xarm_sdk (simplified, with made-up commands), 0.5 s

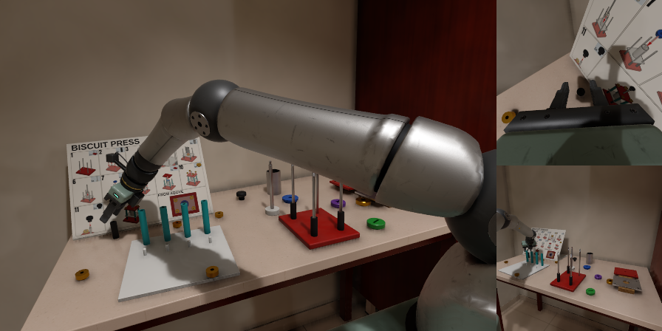R 747 448 75, 34 58 -74, 87 -50 0, 40. Base. Camera -114 316 387, 92 -31 -24, -34 -94 -6
arm.set_servo_cartesian([746.6, 448.0, 74.6, 179.8, -42.2, 60.2])
arm.set_gripper_position(311)
base.move(0.0, 0.0, 0.0)

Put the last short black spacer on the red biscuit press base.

arm.set_servo_cartesian([747.5, 445.1, 43.1, 179.8, -42.2, 60.2])
base.move(0.0, -0.1, 0.0)
